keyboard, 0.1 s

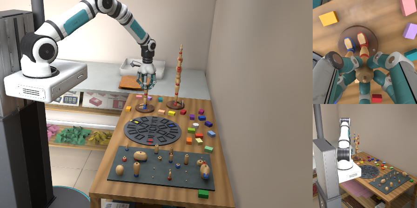R -18 650 1667, 1 100 0, 98 -1 20, 24, tips 0 -20 147, 19 -7 146, 11 17 147, -12 16 146, -19 -7 146. Base. Camera 790, 3 41 91, 100 -6 0

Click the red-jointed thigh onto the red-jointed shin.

> r5 index 1 0 1 middle 1 0 0 ring -1 1 1 little -2 0 1
